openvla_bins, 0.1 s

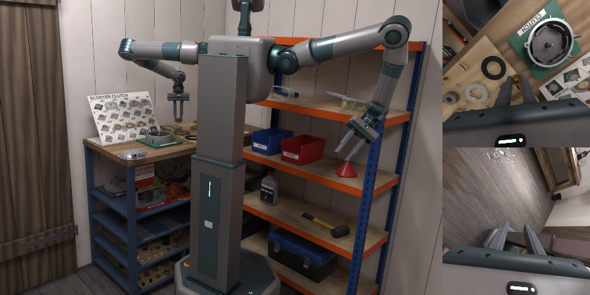R 504 31 1558, -64 75 -15, -76 -65 -2, 42. L -264 -173 2301, -4 96 28, -97 3 -23, 23. Base. Camera 1470, 4 -96 -28

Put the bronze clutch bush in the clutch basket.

128 128 128 128 128 128 85 113 133 115 128 128 128 1 128 128 128
